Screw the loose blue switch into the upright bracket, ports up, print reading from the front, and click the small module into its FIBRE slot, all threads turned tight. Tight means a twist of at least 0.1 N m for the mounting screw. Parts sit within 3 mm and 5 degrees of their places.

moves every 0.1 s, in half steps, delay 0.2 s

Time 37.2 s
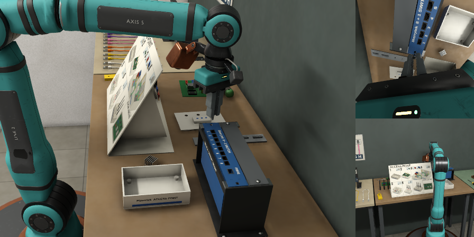C531 R531623462500600501419500441010

hold
R498500500
R498504500
R498510500
R498512500
R496512500
R496512500
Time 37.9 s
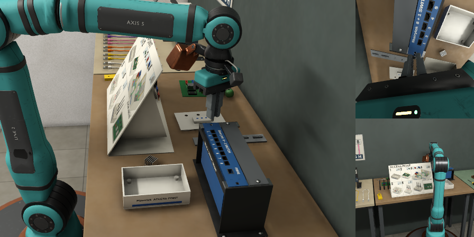C531 R531624462500600501419500441010

R498512500
R498512500
R498512500
R498512500
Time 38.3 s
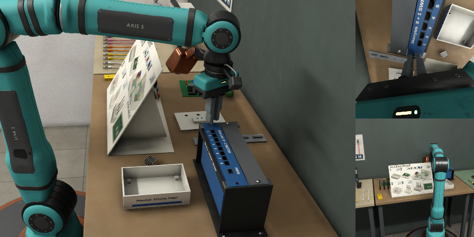C531 R531627462500600501419500441010

R498498500
hold
hold
hold
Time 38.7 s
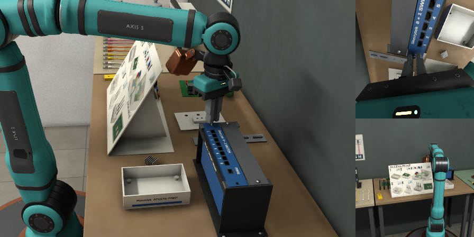C531 R531628462500600501419500441010

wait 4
R498500500
R498502500
R498504500
hold
hold
hold
R498502500
hold
R496502500
hold
R498502502
hold
R500502502
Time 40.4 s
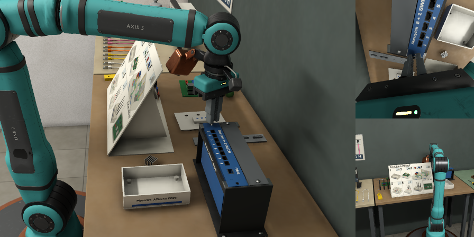C531 R531628462500600501419501441010

R500502502500500500500
R502504500
R500502498
R500502496
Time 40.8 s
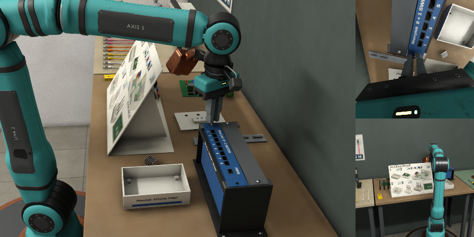C531 R531628462500600500419500441010

hold
hold
R496502498
R494502499
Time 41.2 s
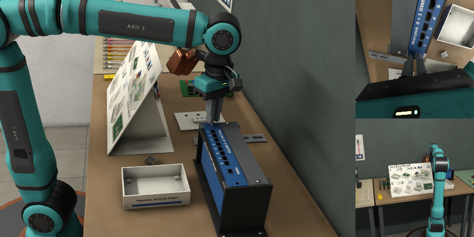C531 R532628462500600501419500441010

R492502501
hold
R492502503
R496502504
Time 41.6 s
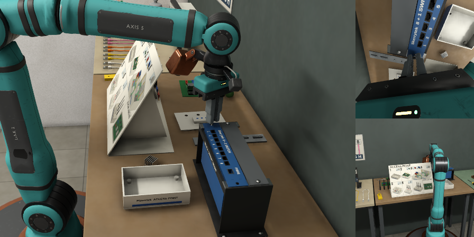C531 R531628462501600501419501441010

hold
R501504506
hold
R503502506
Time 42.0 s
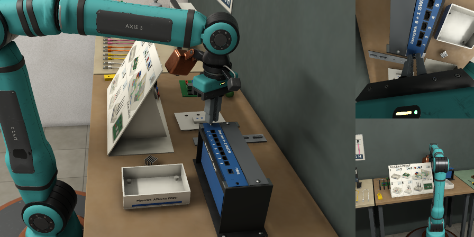C531 R531628462500600500419500441010

R500500500
hold
R498500498
R498502498498500500500
